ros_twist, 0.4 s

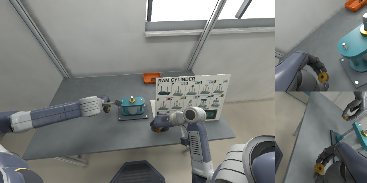R 315 -142 52, 0 0 -100, 33 94 0, 20, tips 16 29 124, 24 64 125, 6 64 125, -10 43 56, -22 42 51. L 447 144 104, 0 0 -100, -100 -5 0, 20, tips 15 -29 124, 25 -63 126, 6 -64 125, -10 -43 56, -22 -42 51. Base. Head -5 50. Camera 109 -5 648, 64 -6 -77, -9 -100 0

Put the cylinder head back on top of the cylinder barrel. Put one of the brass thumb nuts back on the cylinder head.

right_twist: {linear: {x: 0.000, y: -0.001, z: 0.000}, angular: {x: 0.00, y: 0.00, z: 0.00}}
right_gripper: {position: 0.005}
right_thumb: {thumb_x: 0.000, thumb_y: 0.000, thumb_z: 0.000}
right_index: {index_x: 0.000, index_y: 0.000, index_z: 0.000}
right_middle: {middle_x: 0.000, middle_y: 0.000, middle_z: 0.000}
right_ring: {ring_x: 0.000, ring_y: 0.000, ring_z: 0.000}
right_little: {little_x: 0.000, little_y: 0.000, little_z: 0.000}
left_twist: {linear: {x: 0.017, y: -0.068, z: 0.170}, angular: {x: -0.01, y: 0.00, z: 1.61}}
left_gripper: {position: 0.005}
left_thumb: {thumb_x: 0.000, thumb_y: -0.002, thumb_z: -0.001}
left_index: {index_x: 0.000, index_y: 0.003, index_z: -0.003}
left_middle: {middle_x: 0.000, middle_y: 0.000, middle_z: 0.000}
left_ring: {ring_x: 0.000, ring_y: 0.000, ring_z: 0.000}
left_little: {little_x: 0.000, little_y: 0.000, little_z: 0.000}
cmd_vel: {linear: {x: 0.000, y: 0.000}, angular: {z: 0.000}}
head: {pan: 0.00, tilt: 0.00}
